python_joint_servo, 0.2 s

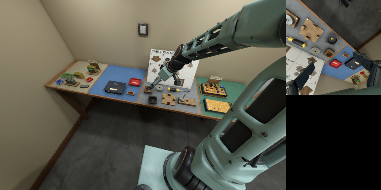R joints 25 16 39 119 13 33 -54, 484 161 207, 22 34 -91, -83 56 0, 138. Torso joints 351. Base. Camera -6 152 679, 61 14 -78, 22 -98 0
arm.servo_j([0.442, 0.273, 0.689, 2.070, 0.221, 0.569, -0.942])
arm.gripper.move(0.138)
torso.move(0.351)
base.move(0.000, 0.000, 0.000)

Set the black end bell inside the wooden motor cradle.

arm.servo_j([0.449, 0.270, 0.698, 2.069, 0.218, 0.572, -0.937])
torso.move(0.326)
